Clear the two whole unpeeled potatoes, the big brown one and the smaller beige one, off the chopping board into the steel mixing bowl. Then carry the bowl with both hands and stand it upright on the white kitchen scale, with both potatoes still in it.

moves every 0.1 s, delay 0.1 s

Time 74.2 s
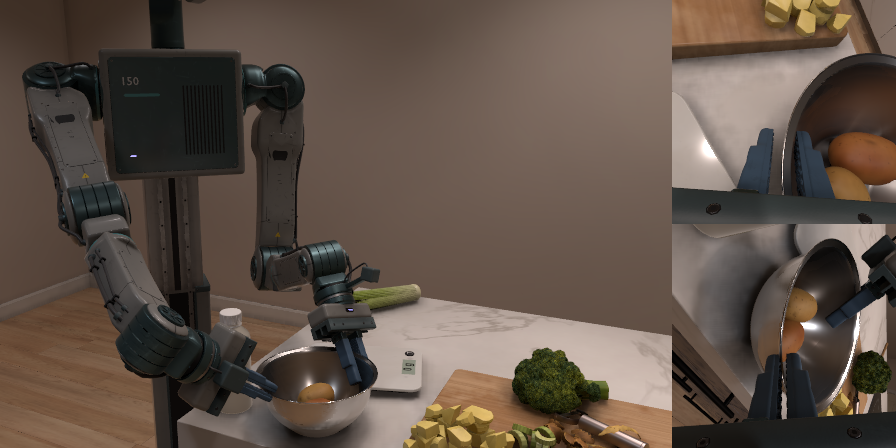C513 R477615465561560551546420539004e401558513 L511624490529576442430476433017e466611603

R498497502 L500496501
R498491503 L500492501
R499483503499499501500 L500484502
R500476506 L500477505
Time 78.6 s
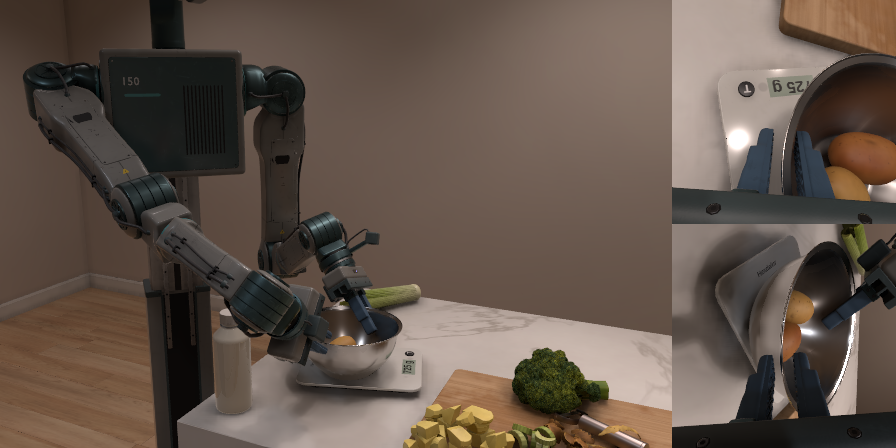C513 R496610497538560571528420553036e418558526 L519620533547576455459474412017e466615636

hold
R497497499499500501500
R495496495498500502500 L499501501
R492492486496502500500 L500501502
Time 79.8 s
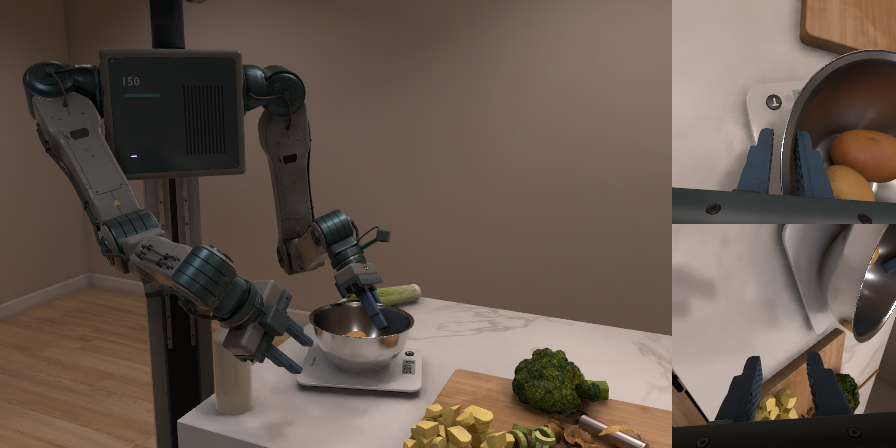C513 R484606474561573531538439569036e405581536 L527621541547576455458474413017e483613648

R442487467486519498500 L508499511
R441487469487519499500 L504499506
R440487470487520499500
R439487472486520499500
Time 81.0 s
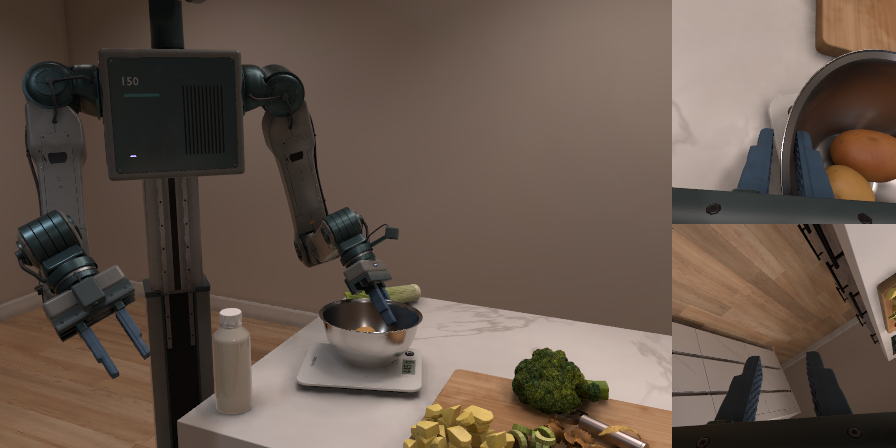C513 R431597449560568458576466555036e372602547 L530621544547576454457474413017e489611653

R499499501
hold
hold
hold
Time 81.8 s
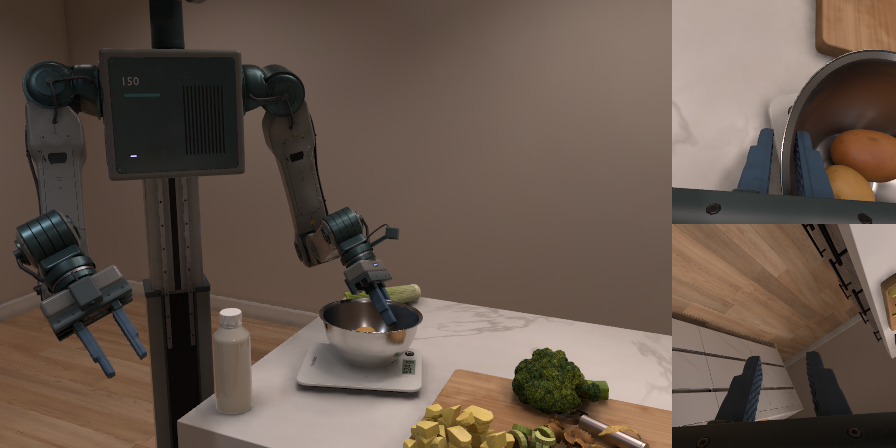C513 R431596449560568458577467555036e372602547 L530621544546576454457474413017e489611653

L499498501
hold
hold
hold
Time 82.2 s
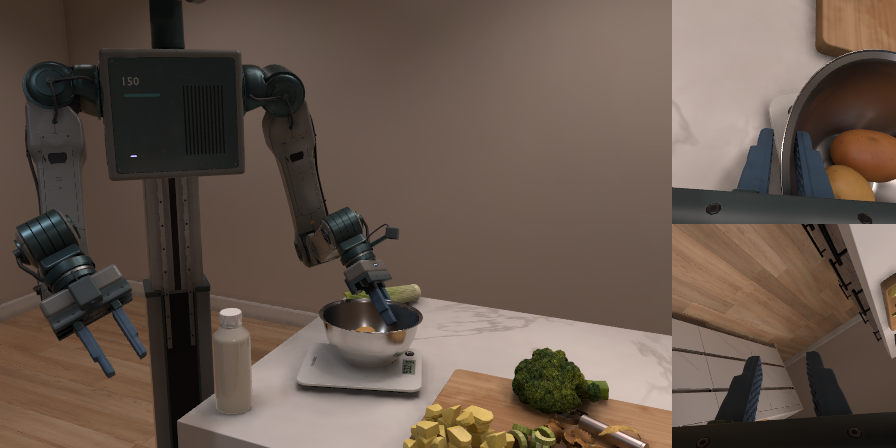C513 R431596449560568458577467555036e372602547 L530621544546576455457475413017e488611652

hold
hold
L499498501
hold
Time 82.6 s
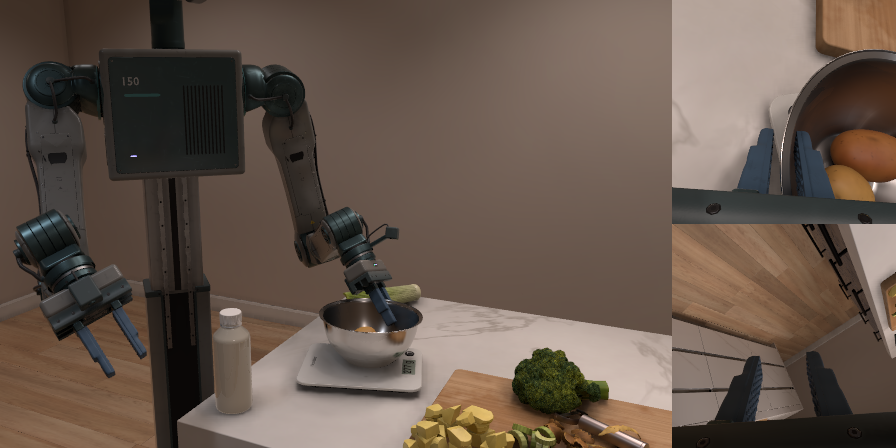C513 R431596449560568458577467555036e372602547 L530621544546576455457475413017e488611652

L499498501500500500500
hold
hold
hold
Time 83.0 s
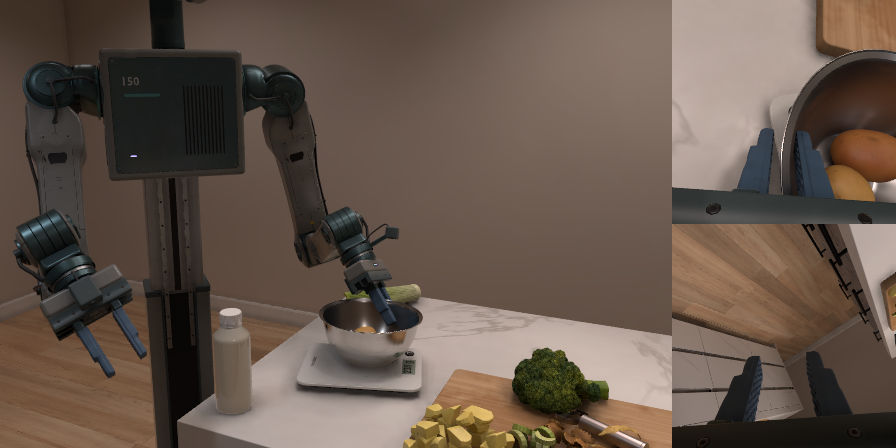C513 R431596449560568458577467555036e372602547 L530621544547576455457475413017e488611652

L499499501499500500531
hold
hold
hold
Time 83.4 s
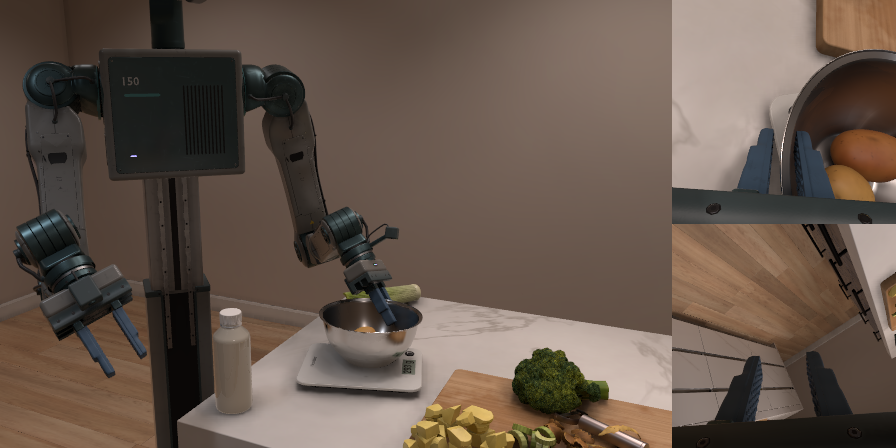C513 R431596449560568458577467555036e372602547 L530621544547576455457475413017e488611652

R499499501
hold
hold
hold
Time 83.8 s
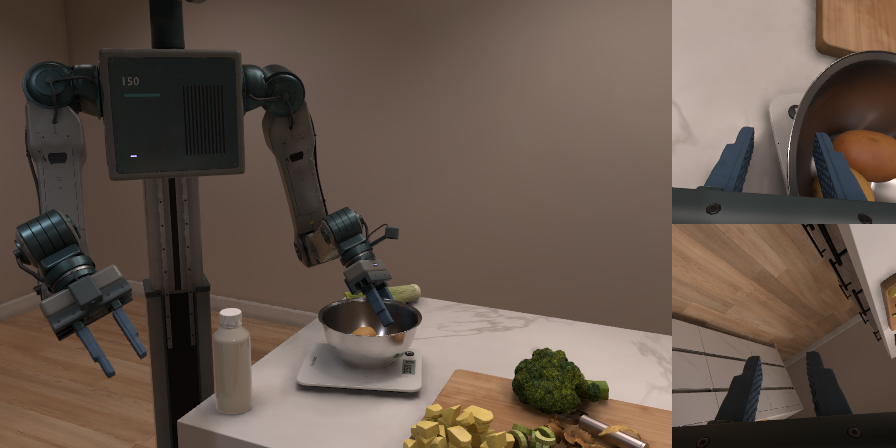C513 R431596449560568458577467555036e372602547 L530621544547576455457475413048e488611653

R499497501 L499497501
R499492501e500493500 L499492501e500494498
R499485501e500486500 L500485501e500487498
R499481501e499482500 L500482500e500482498
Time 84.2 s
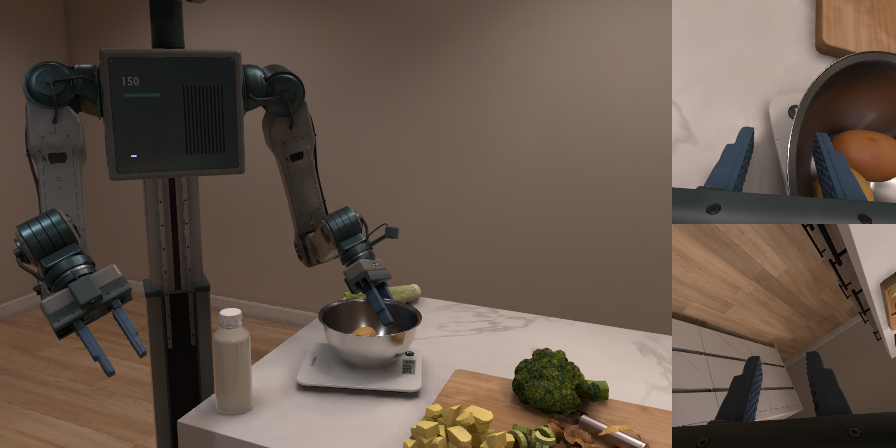C513 R431595449560568458577467555036e372600547 L530619544547576455457475413048e488609652

R499485501e499486500 L499485501e500486498
L499492501
hold
hold
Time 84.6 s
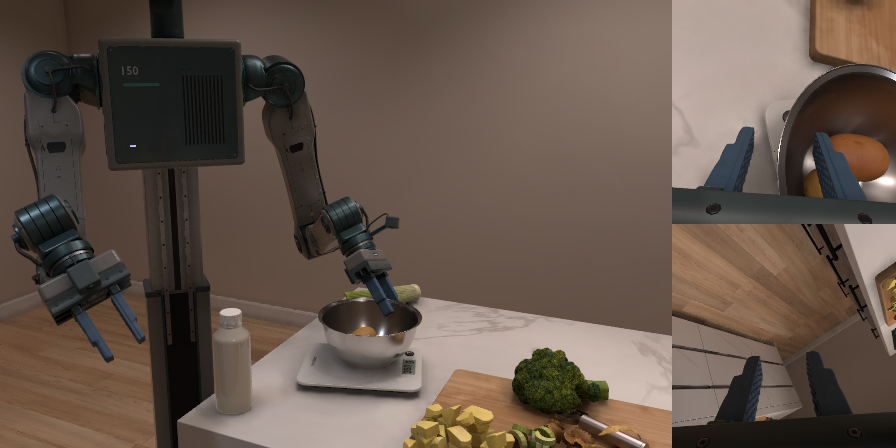C513 R431591449560568458577467555036e372597547 L530615544547576454457475413048e488605652

L498494502500500500540
L495488504500500500540
L491477507500499501540
L486469507500497504540
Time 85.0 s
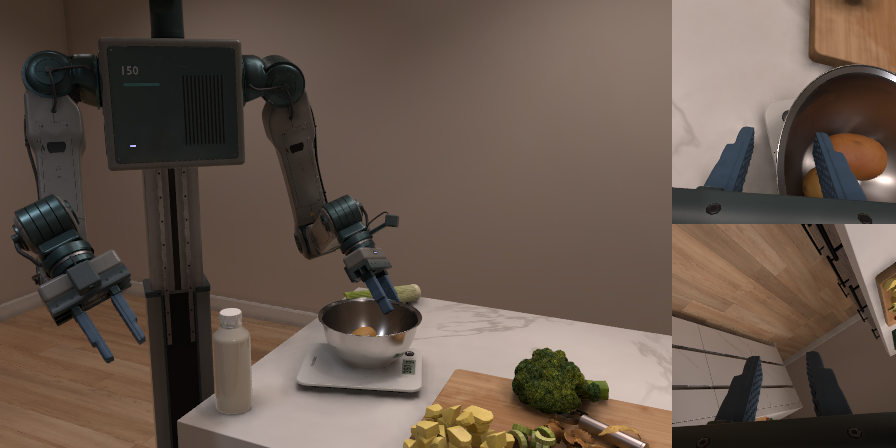C513 R431591449560569458577467555036e372597547 L529614545546576455457475413052e488605652

L480466501499491510537
L475468493498484517500
L472473483496479522500
L470478475494476524500
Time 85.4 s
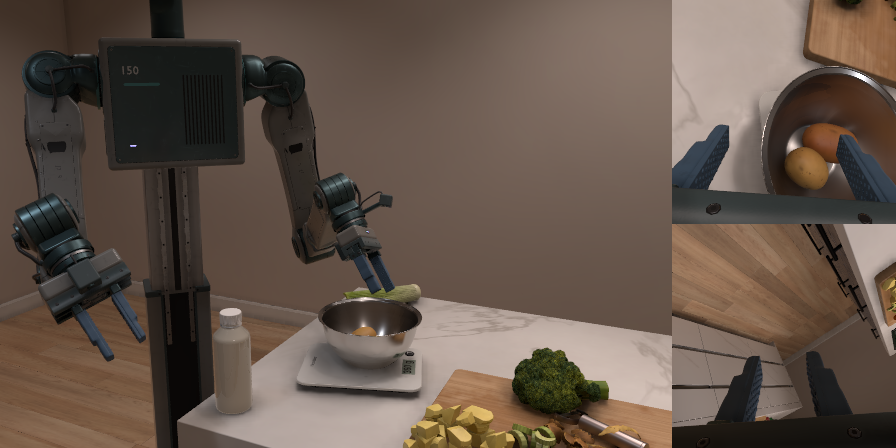C513 R431591449560568458577467555036e372597547 L523603545542580458468470410088e486607644

L469481471492476525500
L469482469490475525500
L469481468489476524500
L469482467489475524500
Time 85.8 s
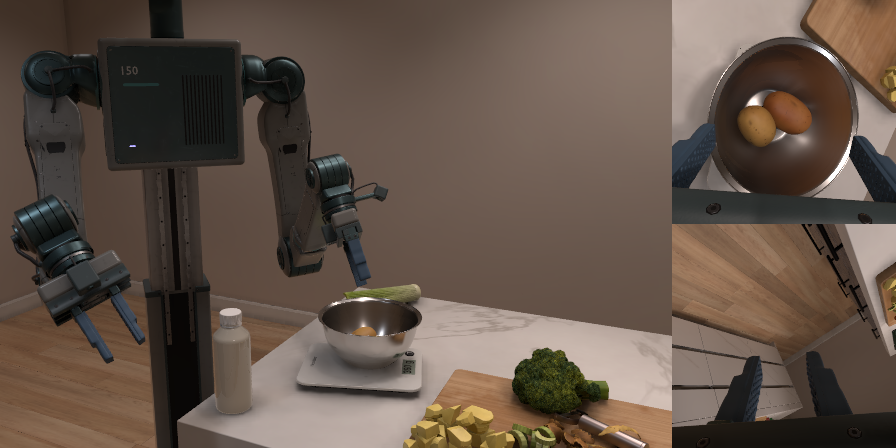C513 R431591448560568458577467555036e372597547 L512596534527588460511456411110e476608618

L469488464491475524500
L469496461494475523500
L471514461502478519500
L475530463510483514500
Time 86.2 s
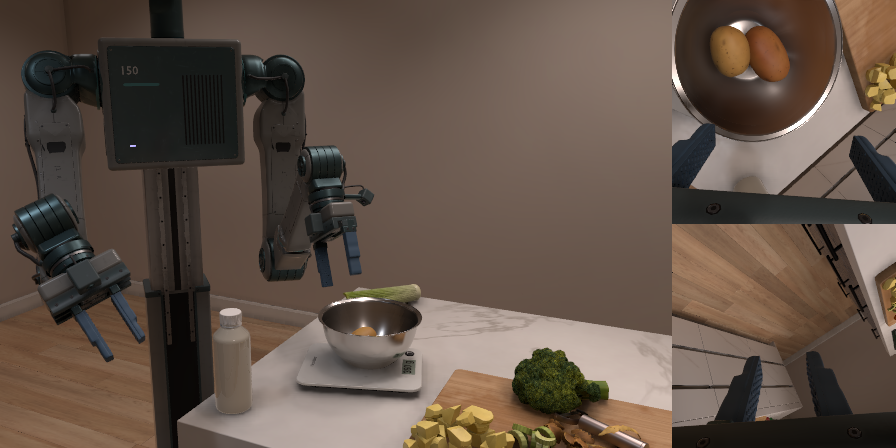C513 R431591449560568458577467555036e372597547 L501593521514590458550457425110e466605603

L481545471516489508500
L487553480519495504500
L490555490520499502500
L491553496520502502500
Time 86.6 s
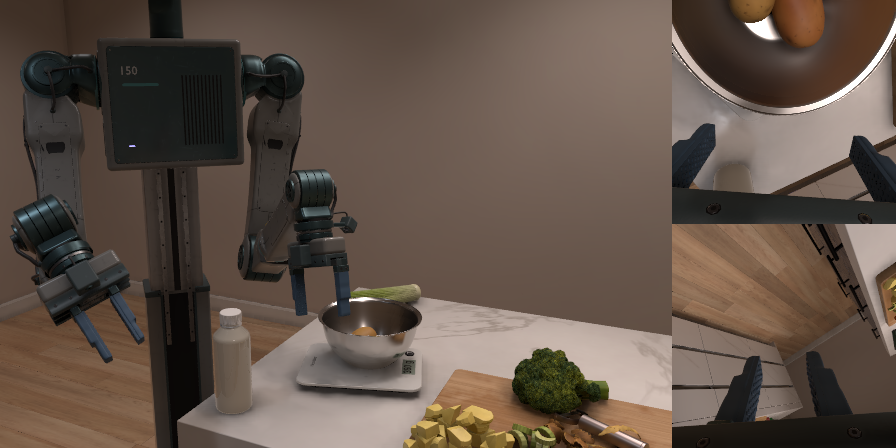C513 R431591448560568458577467555036e372597547 L495607511510596475563475426110e460603595

L491548502518503501500
L490542506516503501500
L492531507512503501500
L494521505508502501500
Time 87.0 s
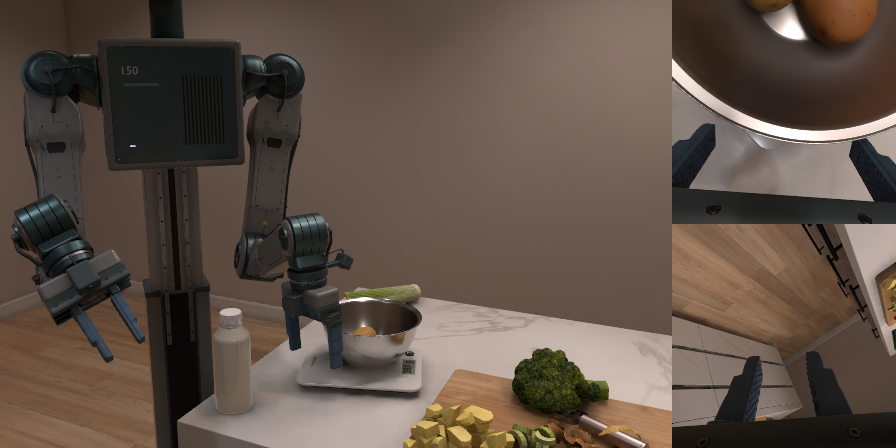C513 R431591449560568458577467555036e372597547 L491626511507600500561496421110e458601592

L497511503
hold
hold
hold
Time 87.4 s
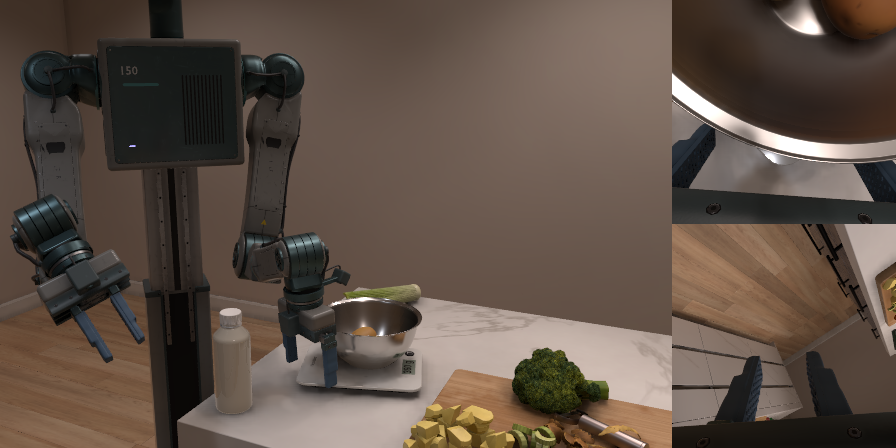C513 R431591449560568458577467555036e372597547 L490631512507600505560500420110e458601592

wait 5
L501502501500500501500
L501506502
L503511504
L505513506500501500500
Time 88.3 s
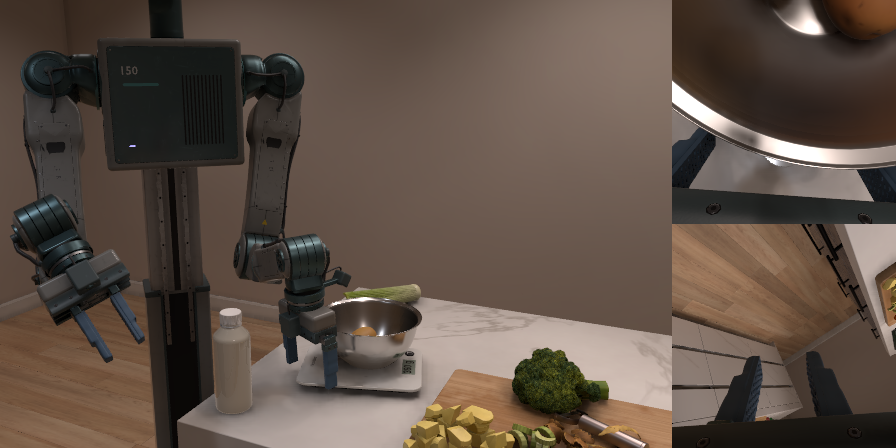C513 R431591449560568458577467555036e372597547 L490632512506600505560500420110e459601592

L506509512500504499500
L506504519501506498500
L506500526502509497500
L508499533504510495500
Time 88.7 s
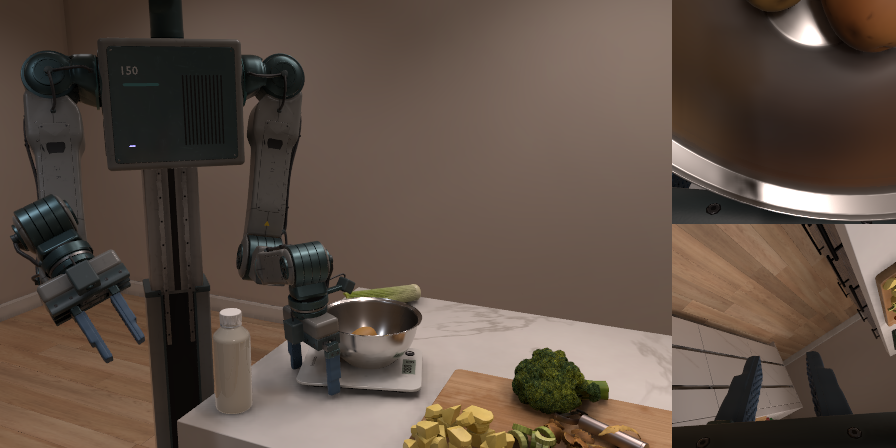C513 R431591448560568458577467555036e372597547 L492635515507600505555500417110e459603597

L511499537504512494500
L514498540504513493500
L517498542504513491500
L519499542504513491500
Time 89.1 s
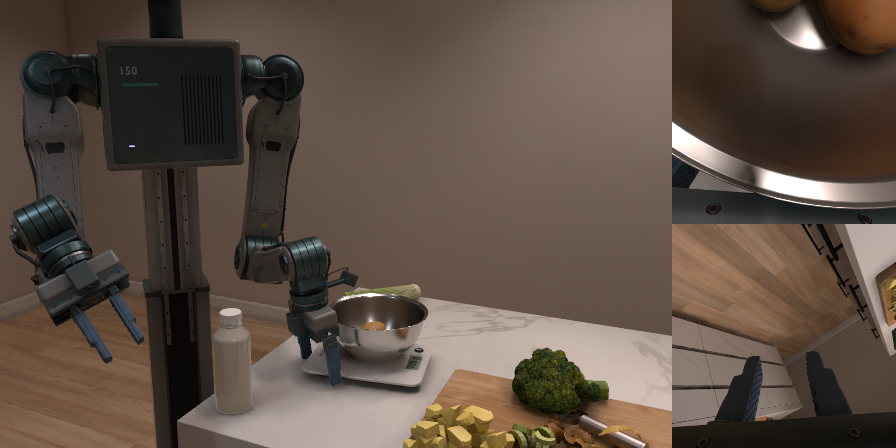C513 R430591448560568458577467555036e372597547 L495635527515599507542500409110e456606607

L521498541504513491500
L524498540503513492500
L527498538502512492500
L528498535502511493500
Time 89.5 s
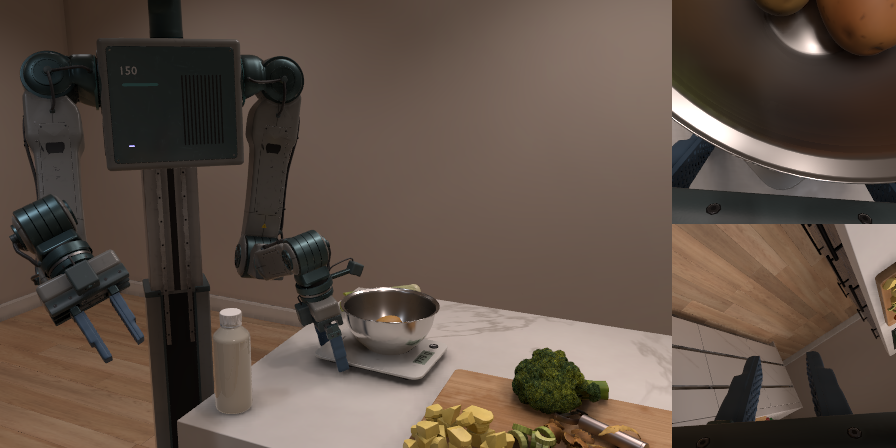C513 R430591449560568458577467555036e372597547 L502635541526596507526500403110e457608620

L528499531501509495500
L527499526501508496500
L524499521500506496500
L521499517500505496500
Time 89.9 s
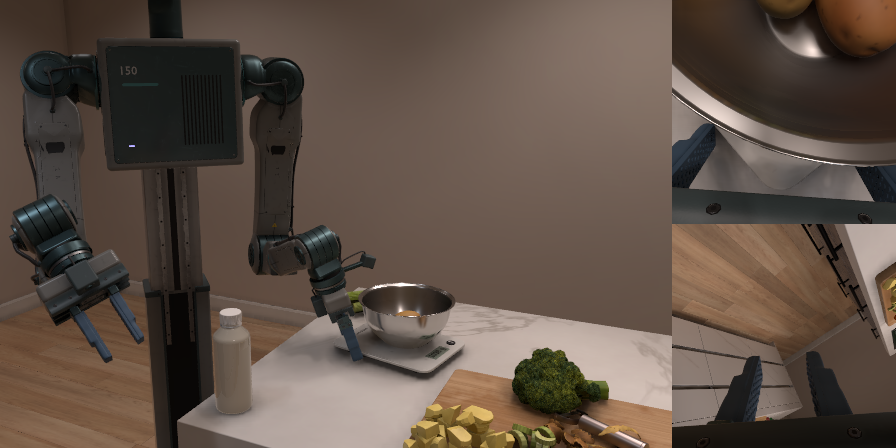C513 R431591449560568458577467555036e372597547 L511635551532594504513500401110e465610631

L516499512500503497500
L512499508
L507499504
hold
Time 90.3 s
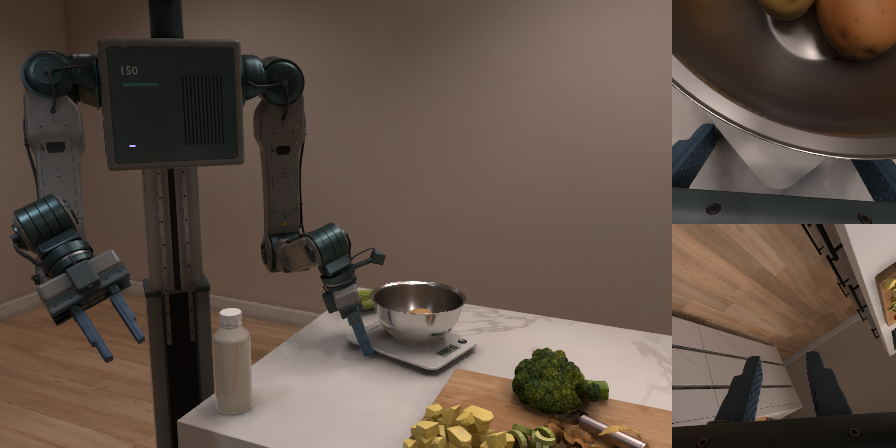C513 R431591449560568458577467555036e372597547 L516635555535594503509500400110e470609636

hold
hold
L502499502500500499500
L504499503500500498500
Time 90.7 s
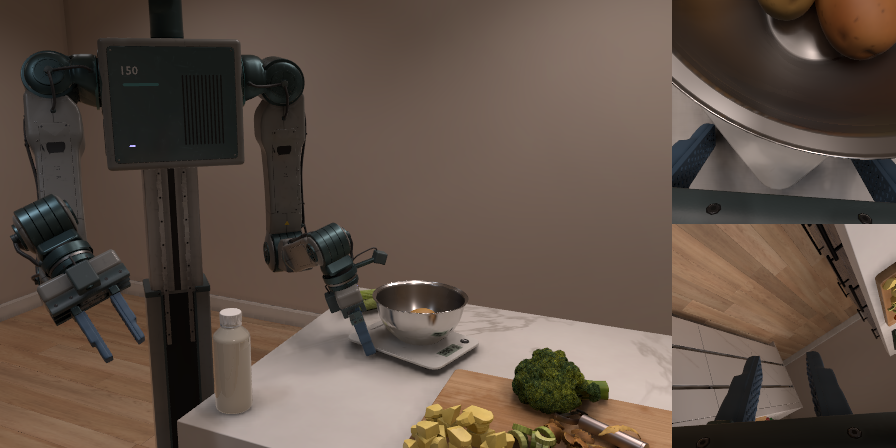C513 R431591449560568458577467555036e372597547 L517635555535593503509500400110e470609636

L510499507501502497500
L517499510501503497500
L526499514500504497500
L533499516500505496500
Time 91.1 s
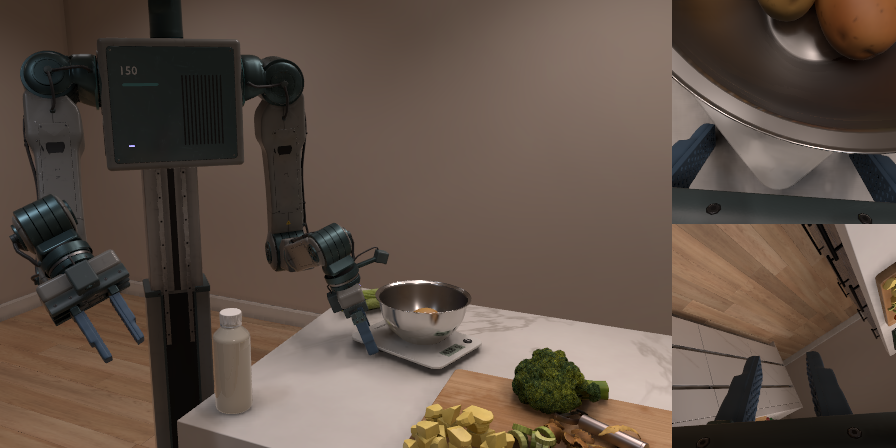C513 R430591448560568458577467555036e372597547 L520635557538592503506501400110e475609640

L539498516500505495500
L543498514500505495500
L544497511500504495500
L544498509499504495500
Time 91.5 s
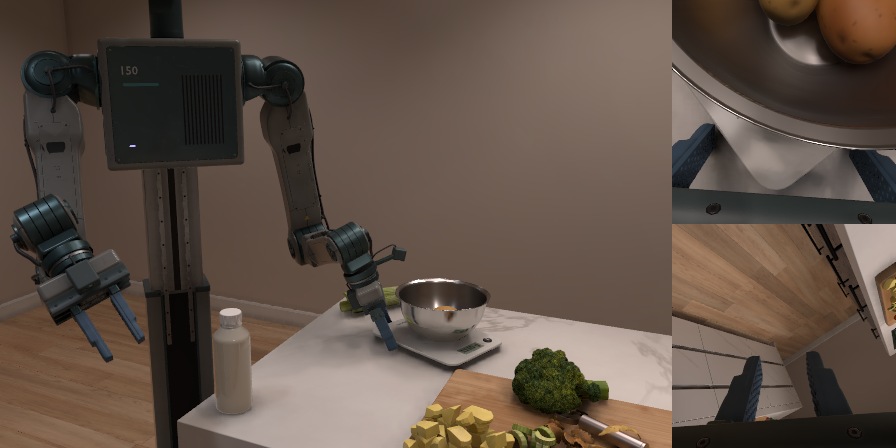C513 R431591449560568458577467555036e372597547 L533635562542591501499501400110e491605648

L544497507499503495500
L545498506500502495500
L545498504500501496500
L545498502500501496500
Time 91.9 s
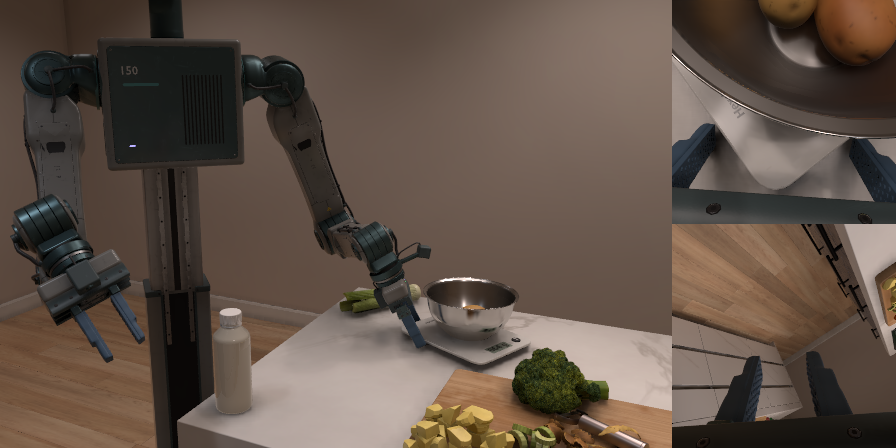C513 R431591449560568458577467555036e372597547 L548634564547588498495501400110e507599653

L545498501
L545499500499500497500
L546499499
L545499498500500499500
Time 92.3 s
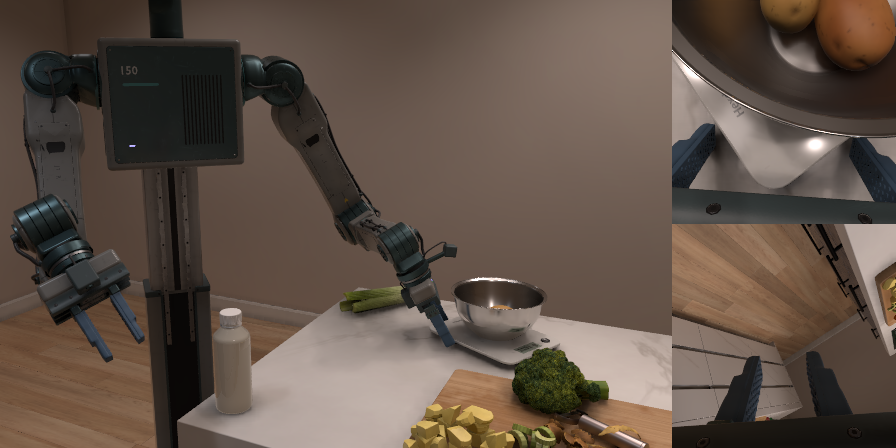C513 R431591449560568458577467555036e372597547 L563634564550587497494500400110e519593654

L545499497
L544499496
L544499496
L543499494
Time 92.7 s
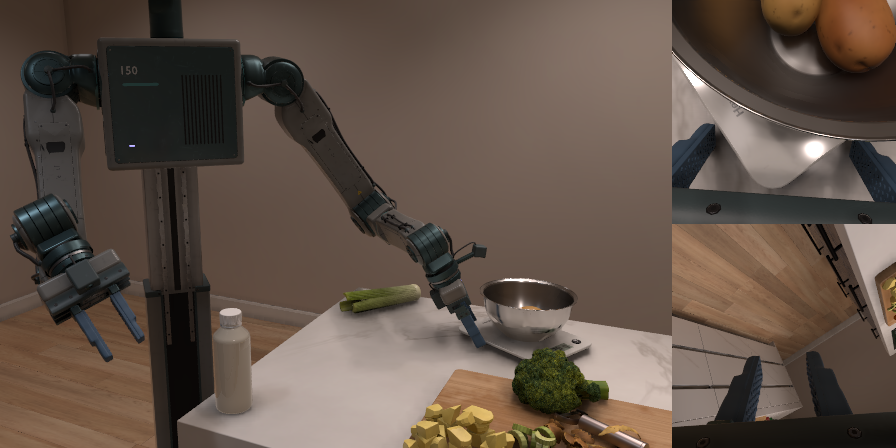C513 R431591449560568458577467555036e372597547 L578634563550587497493501400110e528588651

L539498495
L535498495
L532498495500499499500
L529498495
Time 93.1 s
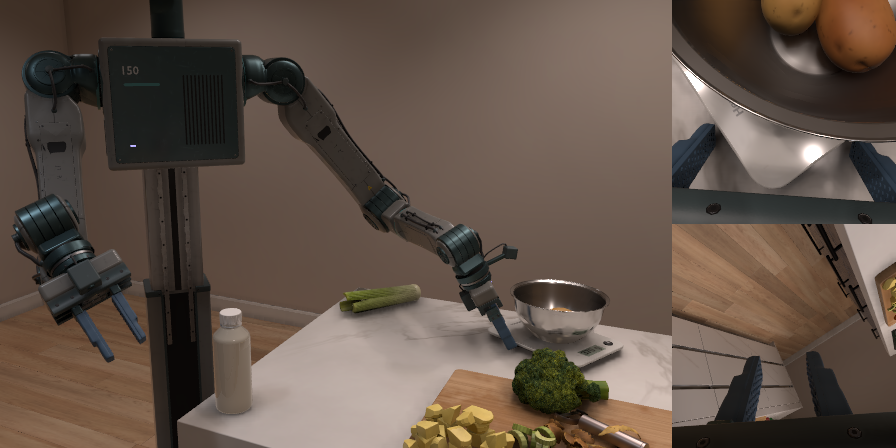C513 R431591449560568458577467555036e372597547 L592634561550587497494501400110e533585646

L527498496
L525498496499499499500
L522498496
L519498497
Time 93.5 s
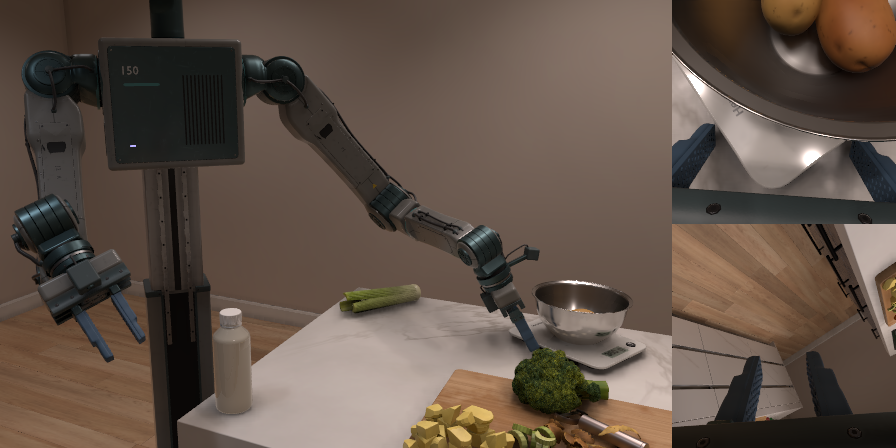C513 R431591449560568458577467555036e372597547 L601634559550587498494501400110e535584642

L514498498
L510498499
hold
hold
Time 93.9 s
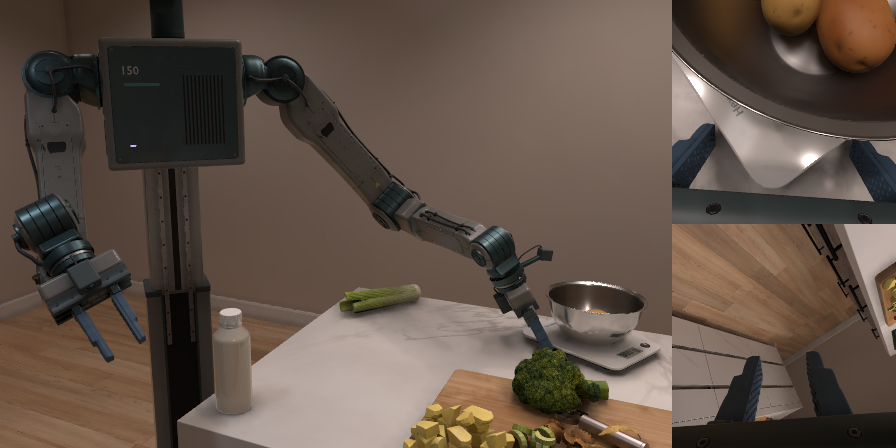C513 R431591449560568458577467555036e372597547 L607634558550587498495500400110e537582639

L500498500
hold
hold
hold
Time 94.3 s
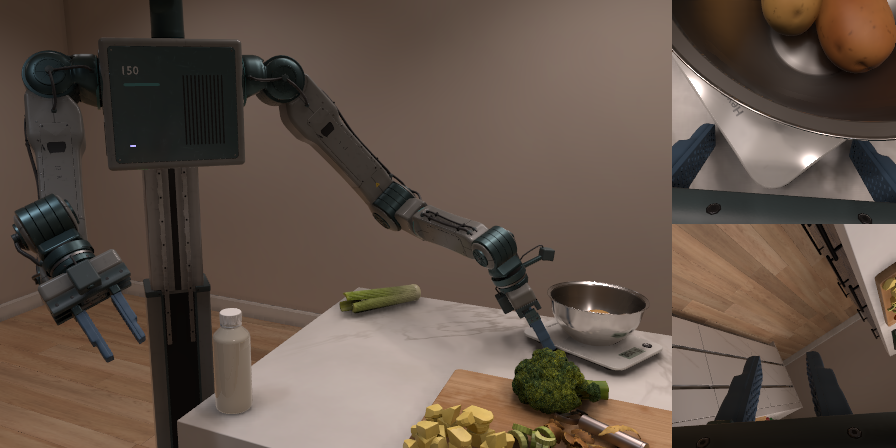C513 R431591449560568458577467555036e372597547 L607634558550586498495500400110e537582639

L496496500
L492492500
L488481501
L486473505499499498500
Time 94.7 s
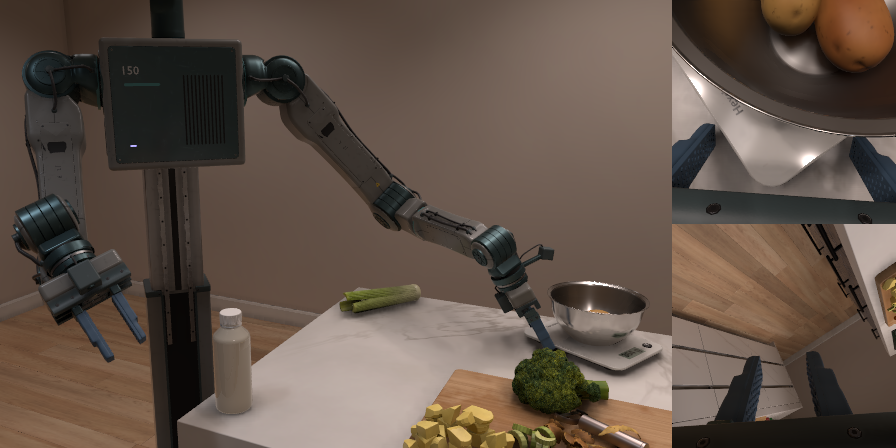C513 R431591449559569458577467555036e372597547 L607633557550586497495500400110e537582640

L476474516495498493500
L465482529492497488500
L452488537489495487500
L445487539488493489500
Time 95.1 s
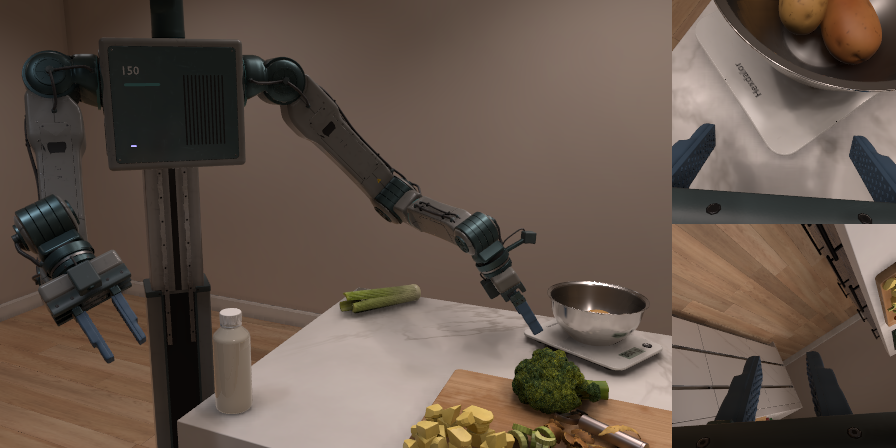C513 R431591448560568458577467555036e372597547 L598626564558581494497494400110e537578657

L440483537488491494500
L438480535488489497500
L438478533490488501500
L437479533492487504500
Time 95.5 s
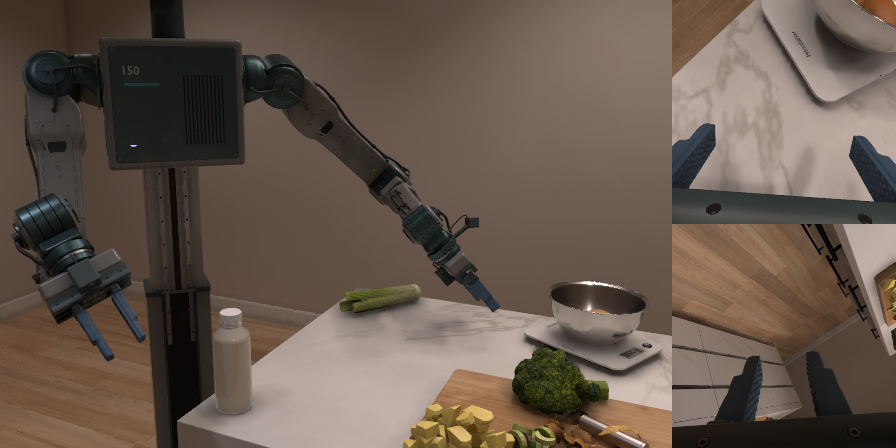C513 R431591449560568458577467555036e372597547 L580621575565575489505481402110e536573671

L437481535495486508500
L435485538498486511500
L434490541502485515500
L434494542506485518500
